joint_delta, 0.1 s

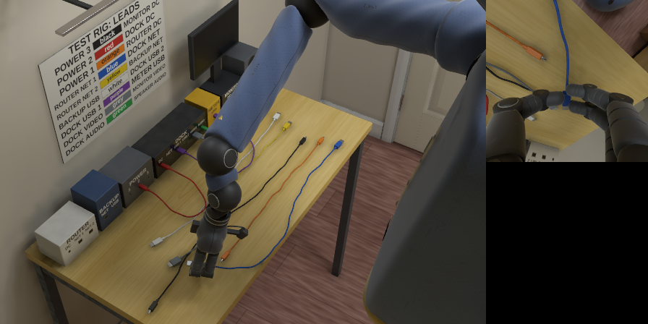R joints 77 22 -117 107 -52 -32 48, 623 21 47, 21 13 -97, -52 86 1, 4, tips 0 -16 159, 15 7 161, -15 14 160. Torso joints 921. Base. Camera -12 810 1370, 39 -61 -69, -84 -55 0

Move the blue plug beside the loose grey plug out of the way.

R502495491507521512414496t500507496i500494496m500493497 T501 B500500500
